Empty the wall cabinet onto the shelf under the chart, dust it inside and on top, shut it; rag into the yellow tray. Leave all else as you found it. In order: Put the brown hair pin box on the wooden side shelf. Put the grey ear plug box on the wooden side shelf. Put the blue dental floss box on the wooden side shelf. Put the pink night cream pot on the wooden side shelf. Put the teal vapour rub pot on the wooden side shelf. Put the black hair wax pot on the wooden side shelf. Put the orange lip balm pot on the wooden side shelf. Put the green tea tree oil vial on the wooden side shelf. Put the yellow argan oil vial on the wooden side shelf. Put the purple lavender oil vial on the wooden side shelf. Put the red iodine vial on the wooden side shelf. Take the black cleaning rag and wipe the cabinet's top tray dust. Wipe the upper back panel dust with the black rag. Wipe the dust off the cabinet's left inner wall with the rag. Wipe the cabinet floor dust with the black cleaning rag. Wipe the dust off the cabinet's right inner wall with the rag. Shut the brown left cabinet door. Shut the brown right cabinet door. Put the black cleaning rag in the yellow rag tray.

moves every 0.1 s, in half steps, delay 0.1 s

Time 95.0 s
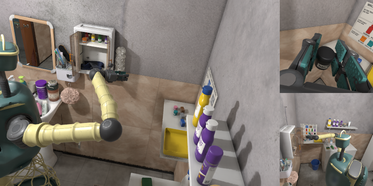C533 R492694599581526552554500416031e480691455

R591550486500512500500e510542486
R591550486500512500500
R591550486502510499500
R589548487502510499500
R591550486500512500500
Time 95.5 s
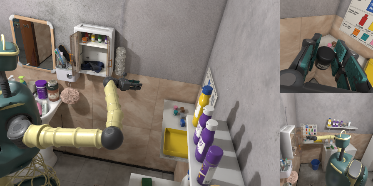C533 R518709595586526543545500410031e482701451

R592550487500512500500
R590550488500512500500
R591548486500512500500
R589548487502510499500
R588548488501510497500
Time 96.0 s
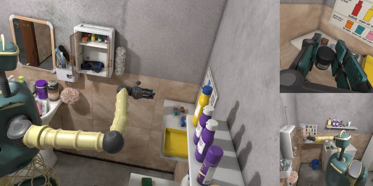C533 R544723590591527533534500406031e484708452

R590552488499512498500
R589548490500512500500e508530523
R588552492500512500500
R588556495500510500500
R584560500502510499500
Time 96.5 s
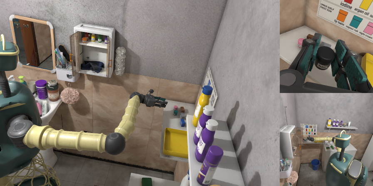C533 R569737586594526523524500403031e486715457

R580562505502512499500
R578564509500512500500
R571566510500510500500
R553558508500508500500
R533552507
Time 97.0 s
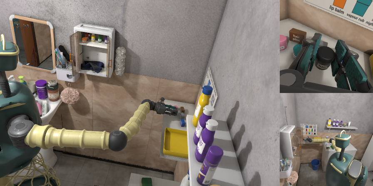C533 R592755587596526513513500401031e488723471

R512540504
R501532504
R497520502
R497514502
R498506501
